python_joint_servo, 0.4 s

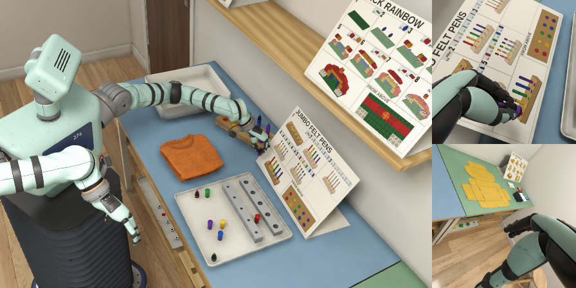R joints 138 71 -104 115 -110 81 -131, 478 -144 1187, 0 0 -100, 100 0 0, 81, tips 13 -10 103, 18 89 104, 3 90 105. L joints 6 68 11 95 70 -77 49, 470 575 920, 3 7 -100, -92 -39 -6, 6, tips 11 -31 105, 18 -51 107, 4 -50 106. Torso joints 246. Base. Camera 1005 -553 2064, -41 62 -67, 81 58 5
right.servo_j([2.417, 1.233, -1.811, 2.001, -1.916, 1.408, -2.290])
right.gripper.move(0.081)
right.move_thumb(0.013, -0.010, 0.103)
right.move_index(0.018, 0.089, 0.104)
right.move_middle(0.003, 0.090, 0.105)
left.servo_j([0.110, 1.182, 0.187, 1.654, 1.215, -1.350, 0.850])
left.gripper.move(0.006)
left.move_thumb(0.011, -0.031, 0.105)
left.move_index(0.018, -0.051, 0.107)
left.move_middle(0.004, -0.050, 0.106)
torso.move(0.246)
base.move(0.000, 0.000, 0.000)

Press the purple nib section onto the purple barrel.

left.servo_j([0.022, 1.225, 0.331, 1.511, 1.187, -1.353, 0.903])
left.gripper.move(0.000)
left.move_thumb(0.013, -0.044, 0.101)
left.move_index(0.018, -0.044, 0.105)
left.move_middle(0.003, -0.043, 0.103)
